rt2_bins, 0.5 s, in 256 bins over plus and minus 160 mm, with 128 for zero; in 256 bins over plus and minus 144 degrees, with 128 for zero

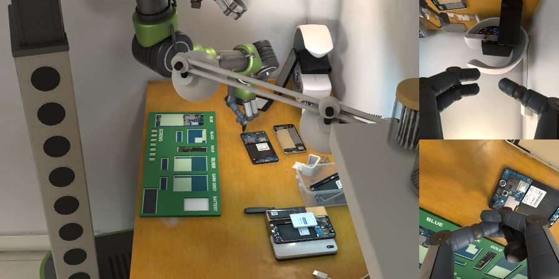R 385 4 47, 0 -3 -100, 39 -92 3, 0, tips 0 4 125, 12 -2 128, -12 3 128. L 438 165 302, 71 -29 -64, 35 94 -4, 24, tips 0 21 130, 12 -20 130, -12 -20 130. Base. Camera -116 -1398 1054, 23 78 -58, 96 -28 0

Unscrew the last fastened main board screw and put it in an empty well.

0 125 119 128 128 128 185 255 128 128 128 128 128 128 128 128 128 128 128 128 128 128 128 207 128 128 128 128 128 128 128 128 128 128 128 128
